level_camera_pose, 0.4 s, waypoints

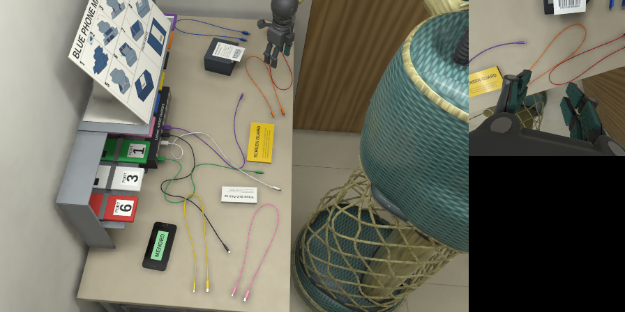R 154 1209 1172, -2 100 2, 64 0 77, 66. Base. Camera 1396, 0 85 52, 100 0 0
R539802543498600502564500577066 B500500500

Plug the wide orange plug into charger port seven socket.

R537805537500600501595500532066
